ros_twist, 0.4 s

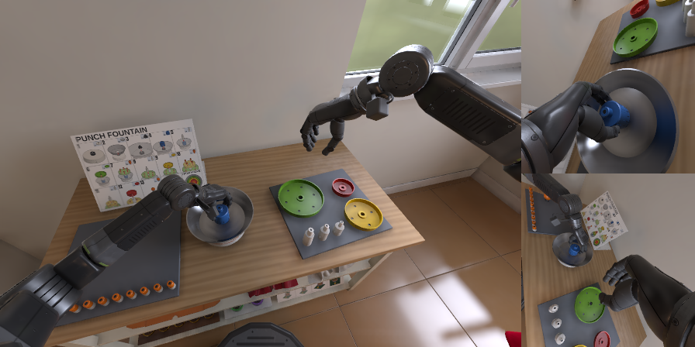R 476 -140 1132, 0 1 -100, 50 87 0, 23, tips 15 28 124, 21 65 125, 4 66 125, -12 66 121, -27 68 109. L 482 140 850, -1 1 -100, -82 58 1, 48, tips 15 -15 124, 24 -78 125, 6 -78 125, -10 -40 58, -21 -40 53. Base. Head 0 46. Camera 75 0 1459, 69 0 -72, 0 -100 0

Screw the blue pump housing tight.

right_twist: {linear: {x: 0.000, y: 0.000, z: 0.000}, angular: {x: 0.00, y: 0.00, z: 0.00}}
right_gripper: {position: 0.023}
right_thumb: {thumb_x: 0.000, thumb_y: 0.000, thumb_z: 0.000}
right_index: {index_x: 0.000, index_y: 0.000, index_z: 0.000}
right_middle: {middle_x: 0.000, middle_y: 0.000, middle_z: 0.000}
right_ring: {ring_x: 0.000, ring_y: 0.000, ring_z: 0.000}
right_little: {little_x: 0.000, little_y: 0.000, little_z: 0.000}
left_twist: {linear: {x: 0.001, y: 0.003, z: -0.001}, angular: {x: 0.01, y: 0.01, z: -1.83}}
left_gripper: {position: 0.033}
left_thumb: {thumb_x: 0.000, thumb_y: 0.000, thumb_z: 0.000}
left_index: {index_x: 0.000, index_y: 0.000, index_z: 0.000}
left_middle: {middle_x: 0.000, middle_y: 0.000, middle_z: 0.000}
left_ring: {ring_x: -0.002, ring_y: -0.003, ring_z: -0.002}
left_little: {little_x: -0.001, little_y: -0.002, little_z: -0.002}
cmd_vel: {linear: {x: 0.000, y: 0.000}, angular: {z: 0.000}}
head: {pan: 0.00, tilt: 0.00}
